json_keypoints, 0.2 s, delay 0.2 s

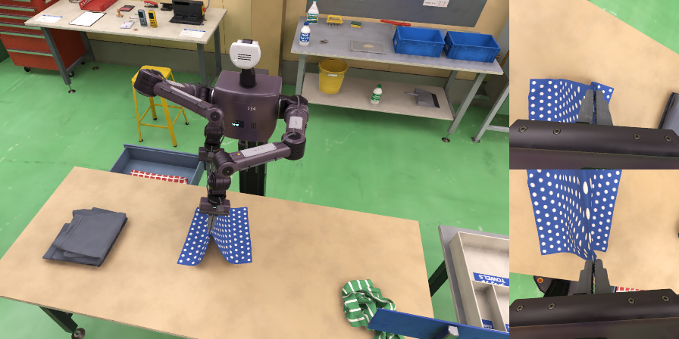R 352 -118 1093, 23 -10 -97, 27 -95 16, 3. L 636 -36 1094, 35 -14 -93, 24 -94 24, 3. Base. Camera 1370 258 2217, -69 -12 -72, -18 98 1
{"right": {"points": [324.7, -106.5, 1209.0, 349.0, -107.5, 1090.9, 355.2, -129.0, 1094.5]}, "left": {"points": [593.6, -19.0, 1205.3, 638.4, -46.8, 1097.0, 632.9, -25.6, 1091.6]}, "base": [0.0, 0.0, 0.000]}

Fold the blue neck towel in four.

{"right": {"points": [355.7, -142.3, 1253.7, 386.9, -149.3, 1137.4, 395.8, -170.6, 1143.5]}, "left": {"points": [611.4, -11.9, 1248.3, 664.8, -46.0, 1145.8, 657.2, -26.4, 1137.8]}, "base": [0.1, 0.0, 0.000]}
